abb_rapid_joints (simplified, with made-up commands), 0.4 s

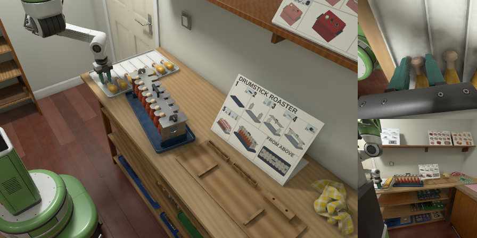R joints -91 72 122 123 -56 -75 52, 565 113 931, 0 0 -100, 100 -7 0, 33. Torso joints 594. Base. Camera 31 -1208 1905, 46 57 -68, 78 -63 0
MoveAbsJ [-91.4,71.7,122.5,123.1,-55.9,-75.0,52.4], v10, fine, tool0;
g_MoveTo 33.0;
Set_torso [594.1];
Set_base [0.0,0.0,0.0];

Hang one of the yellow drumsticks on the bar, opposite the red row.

MoveAbsJ [-91.4,70.8,123.6,121.7,-54.8,-74.0,52.8], v30, fine, tool0;
Set_base [0.0,0.1,0.0];
